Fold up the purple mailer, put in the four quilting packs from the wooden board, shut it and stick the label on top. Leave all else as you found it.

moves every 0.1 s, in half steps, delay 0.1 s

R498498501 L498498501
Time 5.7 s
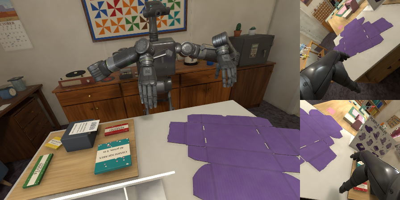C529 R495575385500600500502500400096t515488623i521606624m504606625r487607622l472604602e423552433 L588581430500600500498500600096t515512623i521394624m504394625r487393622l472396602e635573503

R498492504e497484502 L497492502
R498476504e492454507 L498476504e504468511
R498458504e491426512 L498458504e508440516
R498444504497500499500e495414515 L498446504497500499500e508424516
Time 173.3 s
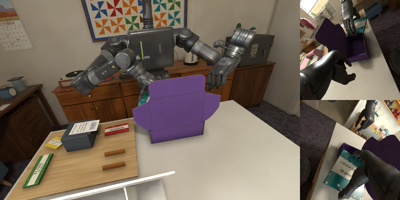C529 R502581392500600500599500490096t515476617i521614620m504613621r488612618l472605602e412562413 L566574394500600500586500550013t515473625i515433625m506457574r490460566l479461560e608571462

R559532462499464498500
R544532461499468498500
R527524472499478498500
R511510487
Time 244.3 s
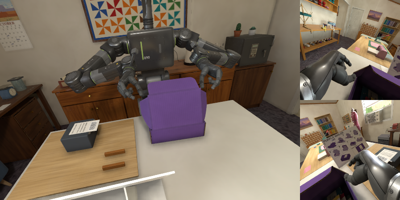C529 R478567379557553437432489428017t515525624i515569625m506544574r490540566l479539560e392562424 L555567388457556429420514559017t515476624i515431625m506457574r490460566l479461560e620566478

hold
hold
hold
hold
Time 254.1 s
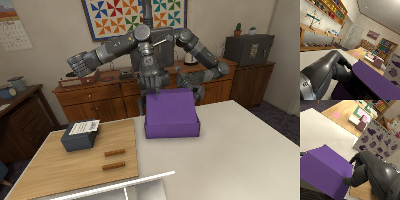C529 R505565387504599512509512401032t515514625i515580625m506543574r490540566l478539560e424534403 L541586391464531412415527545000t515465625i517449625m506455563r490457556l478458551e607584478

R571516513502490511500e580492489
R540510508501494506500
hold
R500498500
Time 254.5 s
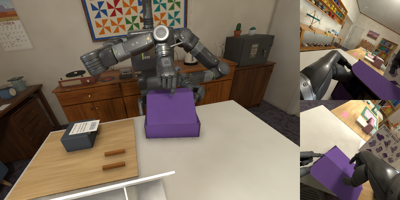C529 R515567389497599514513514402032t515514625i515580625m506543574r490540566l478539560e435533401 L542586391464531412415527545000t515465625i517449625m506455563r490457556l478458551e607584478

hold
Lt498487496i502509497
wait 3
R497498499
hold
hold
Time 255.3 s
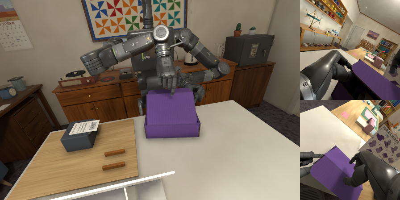C529 R515567388498599514513514402032t515514625i515580625m506543574r490540566l478539560e435533401 L542586391464531412415527545000t515464625i517449626m506455563r490457556l478458551e607584478

hold
R499506510497510499500e502488499
R498516520496520500500e506478499
R497520525495524499500e509472499
R497518523495522499500e512476500
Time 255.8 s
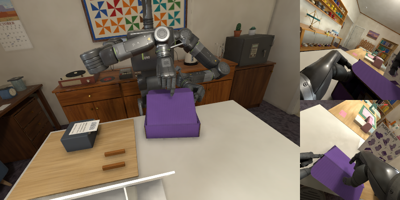C529 R515569390499599512507512401032t515514625i515580625m506543574r490540566l478539560e436531401 L542586391464531412415527545000t515464625i518449626m506455563r490457556l478458551e607584478

R498520515497514499500e507480500
R498518508498506501500e507486500
R498512504e500494500
hold
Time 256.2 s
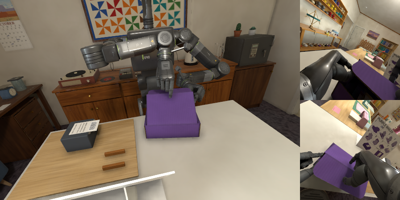C529 R514573393500600509496509401032t515514625i515580625m506543574r490540566l478539560e437527401 L542586391464531412415527545000t515464625i518449626m506455563r490457556l478458551e607584478

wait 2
Rt499500500
Lt499494498i500504499
Lt499500500i500499500
Lt500501500
Lt500501500i500498501
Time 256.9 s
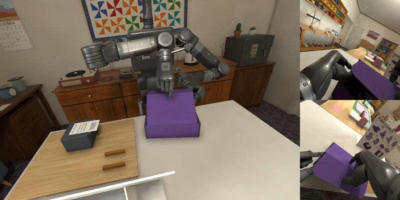C529 R514573393500600510496510401032t515514625i515580625m506543574r490540566l478539560e437527401 L542587391464531412415527545000t516466625i517449626m506455563r490457556l478458551e607584478

Rt500500499 Lt500501500i500497501
Lt499502499i500496500
Lt499507499i498487500m500501504r500502504l500501503
Lt499507499i497484500m500500506r500501503
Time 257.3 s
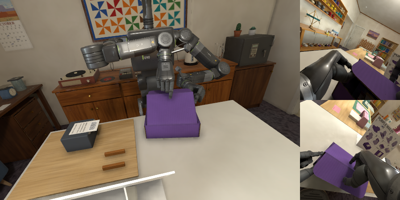C529 R514574393500600510496510401033t515514624i515580625m506543574r490540566l478539560e437527401 L542587391464532412415527545005t516470625i517444627m506455564r490457557l478459552e607584478

Lt499504500i498491499m500500506r500502506l501502506
Lt500499500m500499504r500501504
Li500501499m500500502r500500504l500500503
Rt500500501 Lm500500502r500500502l500500502
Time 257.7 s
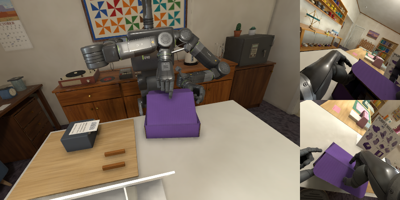C529 R514574393500600510496510401033t515514624i515580625m506543574r490540566l478539560e437527401 L542587391464532412415527545012t515472624i515435626m506455570r490459563l479461557e607584478

L501494509r500500502l500500502
L510490524m500500502
L517486536r500500502
L519486540m500501501r500501501
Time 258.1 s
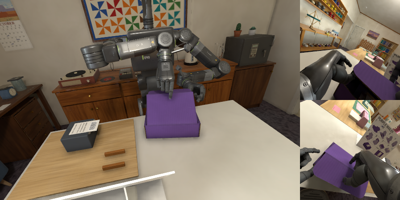C529 R514573393500600510496510401033t515514625i515580625m506543574r490540566l478539560e437527401 L544585395464532412415527545012t515472624i515435625m507455573r490459565l478461559e609583482

L519486528502506496500t500506500i500494500m500501501r500501501e534466522
L520488509510518489500t500509500i500491500
L521488492514528485500m500501501
L521488488517532482500
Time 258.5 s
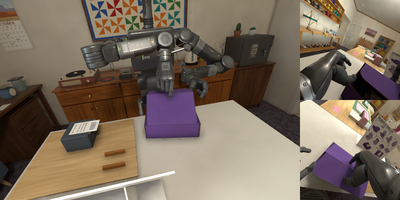C529 R514573393500600510496510401033t515514625i515580625m506543574r490540566l478539560e437527401 L548584397457539419422529555023t515480624i515427625m507456574r490460566l478461559e618573486

L521488488517532482500
L521488488516532481500
L520490486516532481500
L518490487516532481500
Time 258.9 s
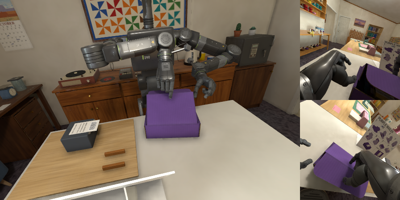C529 R515573393500600510496510401033t515514625i515580625m506543574r490540566l478539560e437527401 L552583395446554435440530574024t515481624i515426625m507457574r490460566l478461559e626558490

Rt500500499 L517490485516532481500
L515490482514532480500
L513490478511532479500
L512490477506534480500
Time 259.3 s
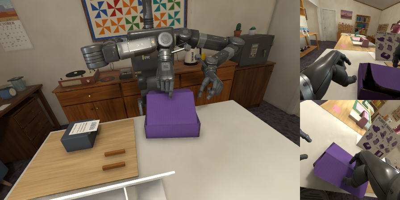C529 R515574393500600510496510401033t515514624i515580625m506543574r490540566l478539560e437527401 L555582392442566451460529587024t515481624i515426625m507457574r490460566l478461559e629549491

L511490475505534481500
L507492473504534479500
Rt500501501 L503492470502534480500
L500494469499534479500e496440455
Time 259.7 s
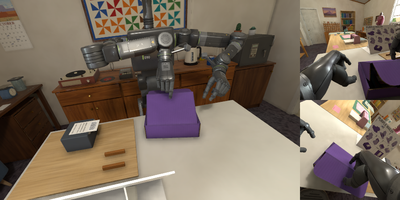C529 R515574393500600510496510401033t515514624i515580625m506543574r490540566l478539560e437527401 L557581388442575468486530594024t515481624i515426625m507457574r490460566l478461559e630542488

L500494472499530482500e494436455
L499494479498522485500
L498494485498516489500
L497496488498514492500
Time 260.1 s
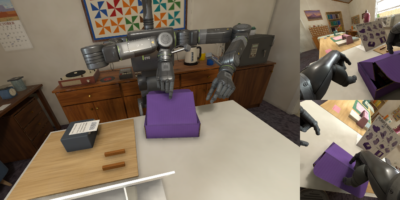C529 R515574393500600510496510401033t515514625i515580625m506543574r490540566l478539560e437527401 L557580382446581478509531595024t515481624i515426625m507457574r490460566l478461559e628528478

Re502502499 L497496488498514492500e488456472
L500496484497516490500e489488478
Re500500500 L498496480496518489500e495522484
L497498479494522487500e496542486
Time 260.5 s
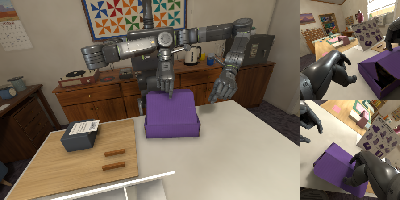C529 R514574393500600510496510401032t515514625i515580625m506543574r490540566l478539560e437527401 L558580379449584482521532592024t515481624i515426625m507457574r490460566l478461559e626525473

L494498475493526485500
L493496469492532484500
L491498466491534482500
Rt500500499 L490494464490534483500
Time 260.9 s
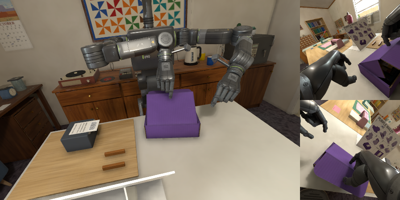C529 R515574393500600510496510401032t515514625i515580625m506543574r490540566l478539560e437527401 L557580373455589488543533584024t515481624i515426625m507457574r490460566l478461559e624533467

L490496464488534484500
L488498465488536484500
Rt500499500 L487498466488536484500
L485498467488536484500
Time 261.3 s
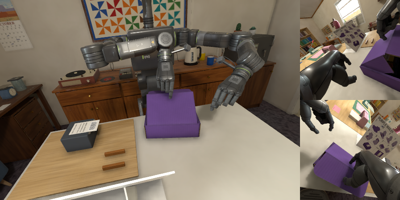C529 R515574393500600510496510401032t515514624i515580625m506543574r490540566l478539560e437527401 L555580365463592491566533568024t515481624i515426625m507457574r490460566l478461559e617538457

L482500466488536484500
L479502469489536486500e453502442
L475504471488536488500
L470504474488536488500
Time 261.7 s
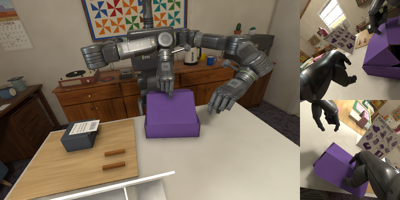C529 R514574393500600510496510401033t515513624i515580625m506543574r490540566l478539560e437528401 L552581359469595492583531546024t515481624i515426625m507457574r490460566l478461559e608539445

Rt500500501 L463504478488536491500
L454512481488536496500
L438518491488536500500
Rt500501500 L422524498490536506500
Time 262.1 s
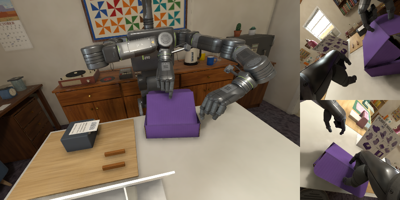C529 R515573393500600510496510401033t515513625i515580625m506543574r490540566l478539560e437527401 L543584355470595492593531521024t515481624i515426625m507457574r490460566l478461559e596542435

L410532505492536510500e425524461
L406538510496532509500e420524464
L412540513501522506500e429522471
L425538515504512502500
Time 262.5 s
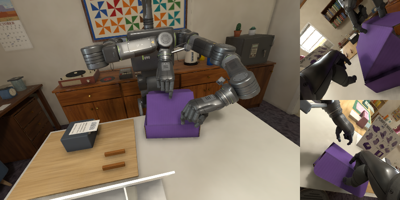C529 R514573393500600510496510401032t515514625i515580625m506543574r490540566l478539560e437527401 L527590356463593496593537500024t515481624i515426625m507457574r490460566l478461559e584546430

L451526511504504500500
hold
L497500502
hold
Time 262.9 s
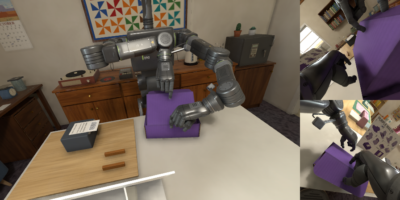C529 R514573393500600510496510401033t515514625i515580625m506543574r490540566l478539560e437527401 L519595357463593499593537498024t515481624i515426625m507457574r490460566l478461559e577549427

hold
Rt500500499
hold
L498496504
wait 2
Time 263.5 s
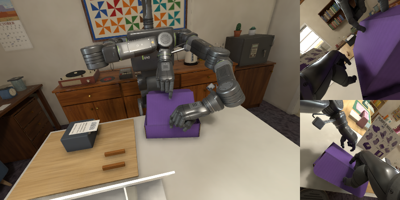C529 R514574393500600510496510401033t515514624i515580625m506543574r490540566l478539560e437527401 L518595357463593499593537498024t515481624i515426625m507457574r490460566l478461559e577549427

L498500504
L490512511501502502500
Rt500501501 L484524517503504501500
L486522520
L494514518
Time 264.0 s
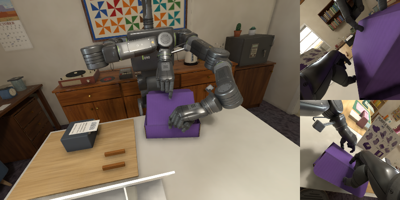C529 R514574393500600510496510401033t515514624i515580625m506543574r490540566l478539560e437527401 L517598359462593501593538497024t515481624i515426625m507457574r490460566l478461559e577551428

L501504513
hold
hold
hold
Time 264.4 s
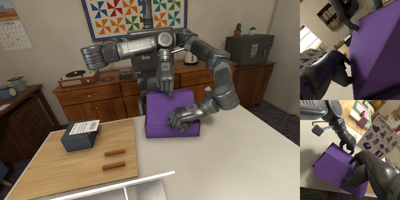C529 R514573393500600510496510401033t515513625i515580625m506543574r490540566l478539560e437527401 L516599361463593501593537497024t514481624i515426625m507457574r490460566l478461559e579552429

R499500503490500499500t500503500i500498500
R500502504481500500500t500505499i500496500m500500499r500500499l501500499e507492500
R500504507477498500500t501510499i501492499m500500497r500500497l501500497e508474502
R499504505477498500500t501509499m500500497e511466503 Lt502500500
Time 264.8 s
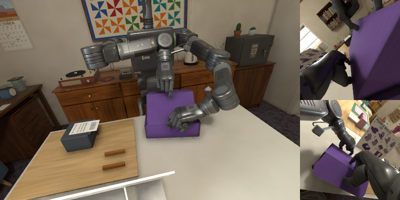C529 R514574393500600502496502400030t515515624i515577625m506543574r490540566l479539559e438525401 L516599361463593501593537497024t514481624i515426625m507457574r490460566l478461559e578551429

R498506504477500500500i501495499m500500497r500500497l501500497
R498510504475500501500t500507499i500495500m500500497r500500497 L499502503
R499506503475500501500m500500497r500500497l500500498
R499508503475500501500t500507499i500496500m500500497r500501498l500501498
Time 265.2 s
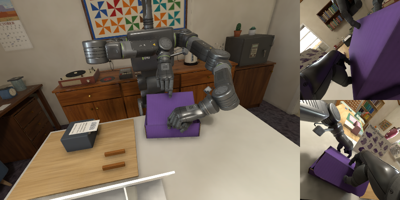C529 R514575393500599485497485401023t515519624i516571625m506543569r490540562l479539556e441522401 L516600361463593501593537497024t514480624i515426625m507457574r490460566l478461559e578552429

R499510503476500503500t500508499i500496499r500501498
R498512504475500501500m500501498l500501499 Lt503501500
R498512504477502500500i500497500e527500502
R498512504477502500500 Lt503501501
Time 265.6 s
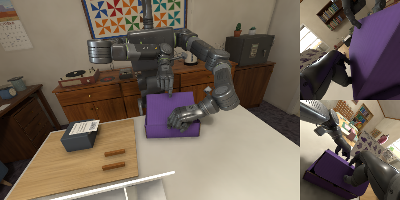C529 R514577393500595468497468405021t515520624i515569624m506544566r490541559l479540554e445523402 L516600361463593501593537497024t515481624i515426625m507457574r490460566l478461559e578552429

R499512503475500501500
R498514504475500501500
R498514504475500501500 Lt503500500
R499516503475500501500e542492507
